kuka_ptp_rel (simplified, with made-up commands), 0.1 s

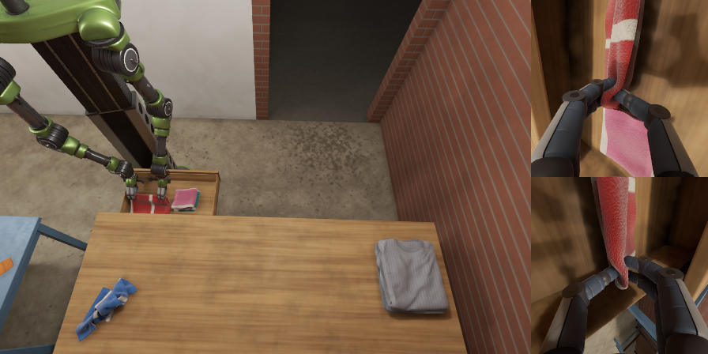R joints -70 -9 57 5 -52 81, 217 -59 712, 56 -19 -81, 80 -16 58, 3, tips 0 -7 143, 12 14 145, -12 13 146. L joints -26 -19 64 11 -49 1, 254 114 713, 52 -28 -80, -80 17 -58, 0, tips 0 -1 142, 12 -13 149, -12 -19 144. Torso joints 827. Base. Camera 1040 579 2293, -45 10 -89, 20 98 0

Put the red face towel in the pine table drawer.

R: PTP_REL {A1 -0.59, A2 0.73, A3 -1.89, A4 0.92, A5 0.98, A6 -0.15}
R: GRIP(0.0)
L: PTP_REL {A1 -0.35, A2 0.44, A3 -1.36, A4 0.25, A5 0.33, A6 0.14}
